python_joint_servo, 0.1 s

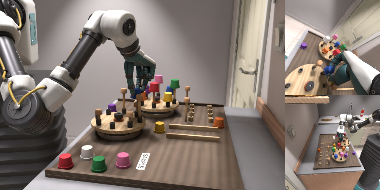R joints 22 39 131 69 -101 -9, 420 -238 136, 1 0 -100, 63 77 0, 24, tips 15 26 124, 24 66 125, 6 65 125, -10 42 59, -21 41 54. Torso joints 365. Base. Camera 319 -1086 350, 13 96 -26, 99 -14 0
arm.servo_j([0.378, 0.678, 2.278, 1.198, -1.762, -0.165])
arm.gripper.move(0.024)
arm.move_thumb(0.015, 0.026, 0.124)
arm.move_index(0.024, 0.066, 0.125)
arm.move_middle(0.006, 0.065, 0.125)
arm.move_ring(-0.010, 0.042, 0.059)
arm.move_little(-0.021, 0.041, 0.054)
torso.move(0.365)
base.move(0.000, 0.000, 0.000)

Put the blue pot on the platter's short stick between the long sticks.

arm.servo_j([0.360, 0.672, 2.267, 1.181, -1.748, -0.188])
arm.gripper.move(0.009)
arm.move_thumb(0.016, 0.032, 0.123)
arm.move_index(0.024, 0.063, 0.124)
arm.move_middle(0.006, 0.063, 0.124)
